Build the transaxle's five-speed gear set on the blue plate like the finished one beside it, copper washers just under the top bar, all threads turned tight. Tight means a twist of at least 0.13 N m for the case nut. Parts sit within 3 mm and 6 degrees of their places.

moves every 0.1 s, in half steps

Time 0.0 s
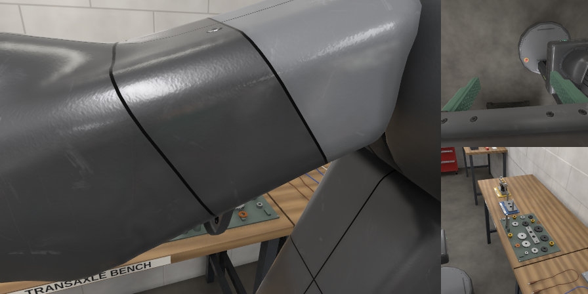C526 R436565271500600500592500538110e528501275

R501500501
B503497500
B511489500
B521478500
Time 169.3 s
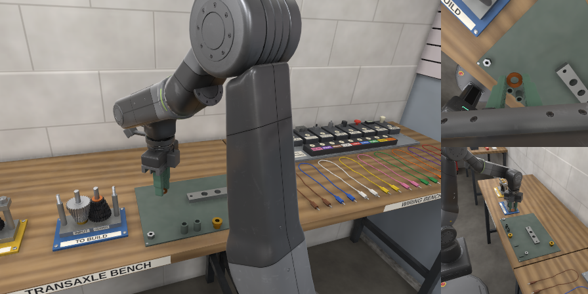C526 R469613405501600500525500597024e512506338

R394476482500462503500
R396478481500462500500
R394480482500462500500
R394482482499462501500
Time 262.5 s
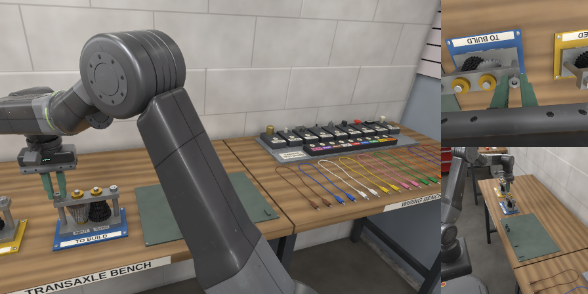C526 R410613394500600500405500468016e479521341

R504498498500550500500
R504498498500592500500
R504498498500614500500
R503498500500618500500
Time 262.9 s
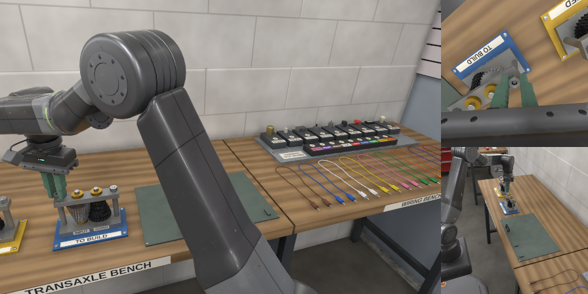C526 R410613394500600500403500524016e479521341

R503498500500618500500
R503498500500618500500
R503498500500618500500
R503498500500616500500
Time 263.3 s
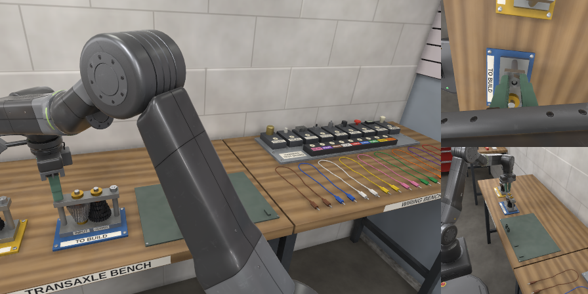C526 R410613394500600500456500590016e479521341

R503498500500616500500
R503498500500618500500
R503498500500618500500
R503498500500618500500
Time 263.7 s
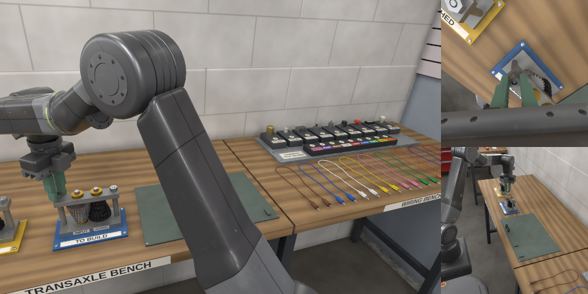C526 R410613394500600500541500591016e479521341

R503498500500618500500
R503498500500618500500
R503498500500618500500
R503498500500616500500
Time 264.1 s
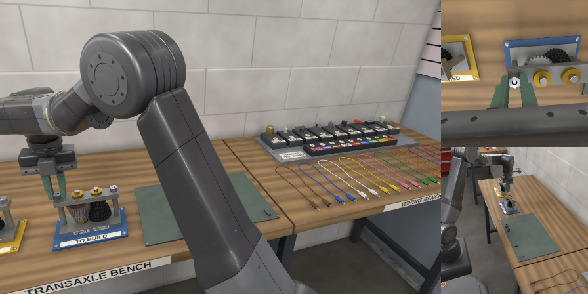C526 R410613394500600500593500538016e479521341

R503498500500616500500
R503498500500618500500
R503498500500618500500
R503498500500618500500
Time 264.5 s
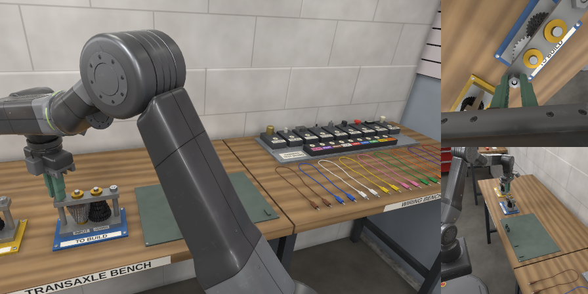C526 R410613394500600500583500444016e479521341

R503498500500618500500
R503498500500618500500
R503498500500616500500
R504498498500608500500
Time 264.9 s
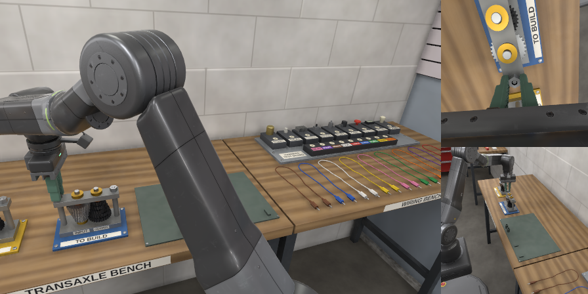C526 R410614394500600500521500402016e479521341

R504498498500570500500
hold
R504498498500504500500
hold
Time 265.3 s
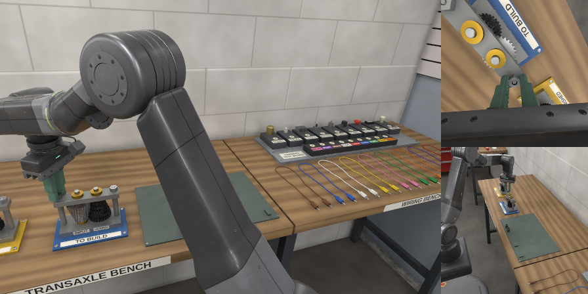C526 R410614394500600500479500402016e479521341

R504498498500500500510
hold
hold
hold
R503498500500490500500
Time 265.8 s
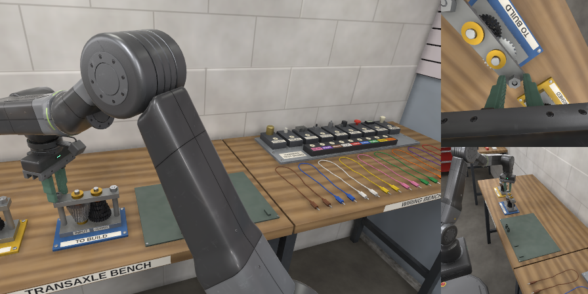C526 R410613394500600500480500402026e479521341

R501498499500450500500
R501498499500408500500
R501498499500388500500
R503498500500384500500
